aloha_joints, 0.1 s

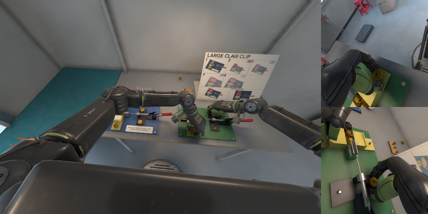R joints 39 67 -60 100 85 -41 -27, 447 -295 33, 0 0 -100, 67 75 -1, 32, tips 15 23 124, 23 70 125, 6 70 125, -10 40 64, -22 39 57. L joints 66 0 -93 77 97 -58 -57, 330 -158 33, 1 1 -100, 58 81 1, 32, tips 15 -23 125, 24 -71 125, 6 -70 125, -10 -41 63, -22 -40 57. Torso joints 454. Base. Head 5 56. Camera 93 2 611, 55 5 -83, 9 -100 0
[1.146, 0.000, -1.629, 1.346, 1.688, -1.019, -0.988, 0.33, 0.015, -0.023, 0.125, 0.024, -0.071, 0.125, 0.006, -0.070, 0.125, -0.010, -0.041, 0.063, -0.022, -0.040, 0.057, 0.684, 1.175, -1.054, 1.742, 1.484, -0.718, -0.471, 0.33, 0.015, 0.023, 0.124, 0.023, 0.070, 0.125, 0.006, 0.070, 0.125, -0.010, 0.040, 0.064, -0.022, 0.039, 0.057, 0.454, 0.000, 0.000, 0.000, 0.086, 0.978]

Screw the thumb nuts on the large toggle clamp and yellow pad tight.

[1.141, 0.084, -1.659, 1.525, 1.438, -0.859, -0.506, 0.33, 0.014, -0.023, 0.125, 0.023, -0.070, 0.125, 0.006, -0.070, 0.125, -0.010, -0.042, 0.064, -0.022, -0.040, 0.058, 0.728, 1.106, -1.026, 1.591, 1.746, -0.916, -0.966, 0.34, 0.015, 0.023, 0.124, 0.024, 0.071, 0.125, 0.006, 0.070, 0.125, -0.010, 0.040, 0.065, -0.021, 0.039, 0.058, 0.454, 0.000, 0.000, 0.000, 0.086, 0.978]
